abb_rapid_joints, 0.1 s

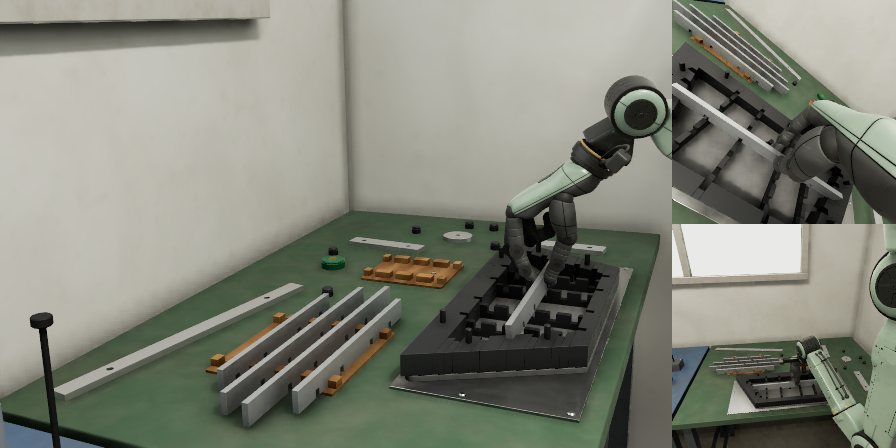R joints -14 -7 128 -11 -89 19, 483 82 61, -5 2 -100, 99 -13 -5, 3, tips 20 45 148, 31 66 150, 8 66 149, -14 51 67. Torso joints 726. Base. Camera 426 1174 417, 31 -92 -25, -95 -31 -4
MoveAbsJ [-14.3,-7.0,128.3,-11.3,-89.0,18.8], vmax, fine, tool0;
g_MoveTo 2.6;
Set_thumb [19.8,44.6,148.2];
Set_index [31.2,66.4,149.8];
Set_middle [7.7,66.3,149.3];
Set_ring [-13.7,50.8,67.4];
Set_torso [726.3];
Set_base [0.0,0.0,0.0];

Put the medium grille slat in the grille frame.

MoveAbsJ [-15.1,-8.9,129.0,-12.7,-85.7,19.7], vmax, fine, tool0;
g_MoveTo 0.0;
Set_thumb [21.9,61.7,141.8];
Set_index [29.1,56.7,146.1];
Set_middle [7.0,59.2,145.9];
Set_ring [-13.7,50.9,67.3];
Set_base [0.1,0.0,0.0];
